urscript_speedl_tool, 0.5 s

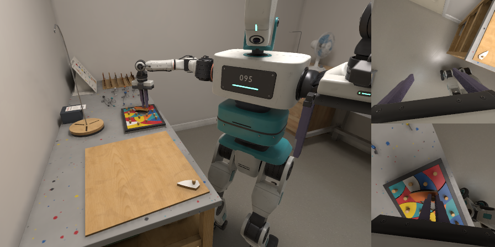R -274 507 1251, 0 100 0, 97 0 -22, 12. L 296 262 328, 0 100 0, -78 0 63, 128. Base. Camera 573, -1 46 89, 100 2 0

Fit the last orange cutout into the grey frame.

speedl(in_tool([0.001, 0.002, 0.040, 0.00, 0.00, 0.00]), a=5) # right
rq_move(255) # right
speedl(in_tool([0.000, 0.000, 0.000, 0.00, 0.00, 0.00]), a=5) # left
rq_move(0) # left
set_base([0.000, 0.000, 0.000])
